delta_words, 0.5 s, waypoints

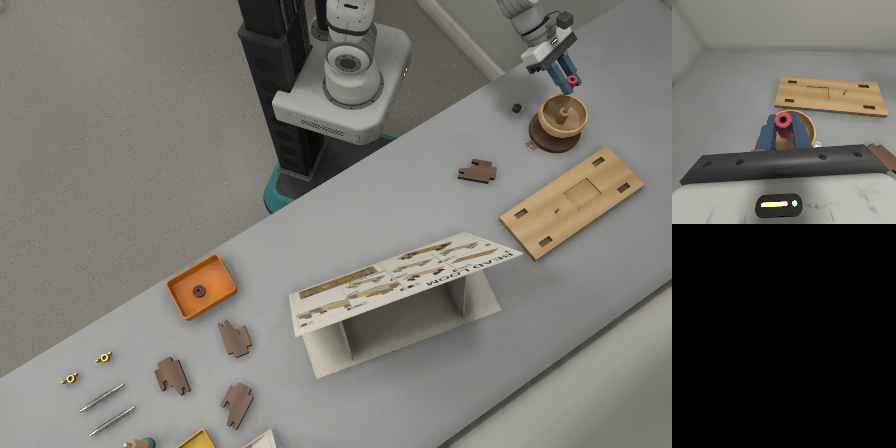R 451 1057 743, 58 57 -58, -71 0 -71, 20. Camera 2078, -5 93 38, 100 6 0

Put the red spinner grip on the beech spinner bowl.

R right 8 up 12 near 22 tipaway 0 close 20
